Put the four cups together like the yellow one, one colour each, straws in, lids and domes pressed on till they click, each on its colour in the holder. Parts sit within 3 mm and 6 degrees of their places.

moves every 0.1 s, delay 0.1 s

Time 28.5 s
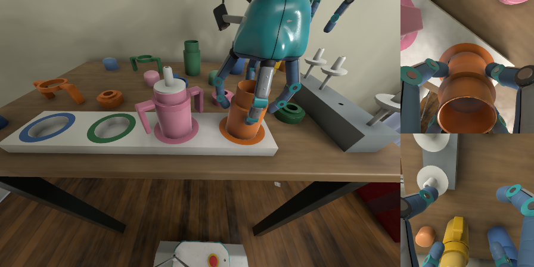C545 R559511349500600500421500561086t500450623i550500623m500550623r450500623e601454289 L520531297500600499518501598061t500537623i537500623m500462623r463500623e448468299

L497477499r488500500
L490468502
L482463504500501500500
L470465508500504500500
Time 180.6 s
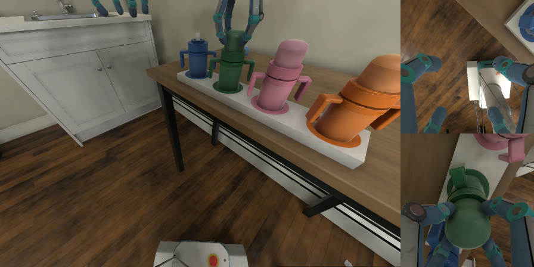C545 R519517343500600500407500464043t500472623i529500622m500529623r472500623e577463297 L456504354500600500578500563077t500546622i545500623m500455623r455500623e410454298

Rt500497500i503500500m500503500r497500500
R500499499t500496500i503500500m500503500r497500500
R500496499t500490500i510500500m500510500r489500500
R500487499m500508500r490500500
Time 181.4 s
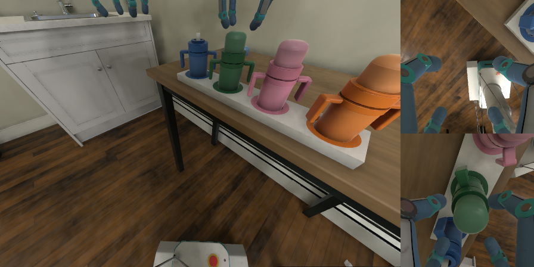C545 R525506342500600500407500464065t500461623i539500623m500539623r460500623e581457296 L456504354500600500578500563077t500546622i545500623m500455623r455500623e410454298

R547483499
R551491498e539494488
R552495498
R552499498
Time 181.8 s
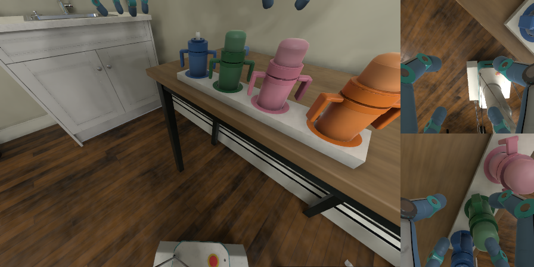C545 R547500342500600500407500464065t500461623i540500623m500539623r460500623e598454291 L456504353500600499578501563077t500546622i545500623m500455623r455500623e410454298

R551502498
R551505499
R547505499
R537504498
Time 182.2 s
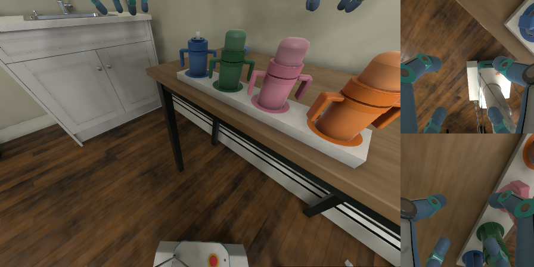C545 R569503342499600500407499464065t500461623i540500623m500539623r460500623e612456284 L456504354500600500578500563077t500546622i545500623m500455623r455500623e410454298

R526503498
R513502499
hold
hold
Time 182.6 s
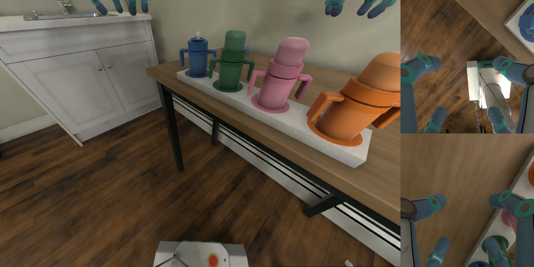C545 R576504342500600500407500464065t500461623i540500623m500539623r460500623e616457281 L456504354500600500578500563077t500546622i545500623m500455623r455500623e410454298

hold
B501500501
B507500508
B518500522
R499499502 L499500501 B529501538
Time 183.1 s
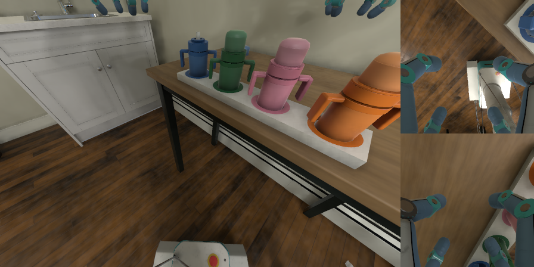C545 R576504342500600500407500464065t500461623i540500623m500539623r460500623e615457285 L456503354500600500578500563077t500546622i545500623m500455623r455500623e409454299

R498500503 L498501502 B540503552
B549504560
R499499501 L499499501 B555506562
R499499501 L499499500 B557508558
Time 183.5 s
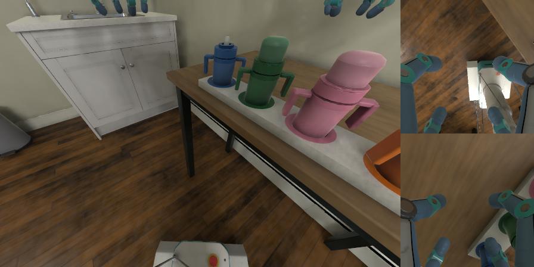C545 R576504342500600500407500464065t500461623i540500623m500539623r460500623e613457289 L456503354500600500578500563077t500546622i545500623m500455623r455500623e407454299

Re500495499 B556510551
B552512540
L501499500 B544513530
B535515517
